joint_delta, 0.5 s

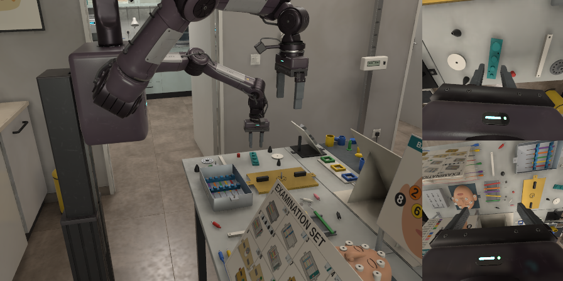R joints 144 21 -137 83 -78 51 136, 536 -203 450, 0 0 -100, 0 100 0, 110. L joints 88 23 -131 42 -58 28 18, 627 329 82, -1 0 -100, -99 16 1, 36. Torso joints 858. Base. Camera 142 -1073 709, 18 91 -38, 98 -20 -3

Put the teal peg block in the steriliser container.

R499500500500501499501500 L478501540480482473474500 T501 B500500500
